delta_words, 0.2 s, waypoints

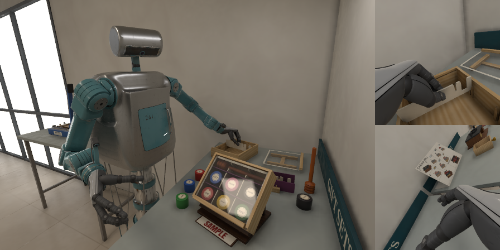R -157 291 422, 98 17 -9, -14 27 -95, 96, tips 15 -12 123, 21 106 124, 4 106 125. L 293 430 1112, 43 86 -28, -75 16 -65, 0, tips 15 -41 124, 19 -53 125, 4 -52 125. Base. Camera 499, -1 26 97, 100 5 0

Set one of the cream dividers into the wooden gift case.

L down 16 open 1t501473487i500518492m501509495
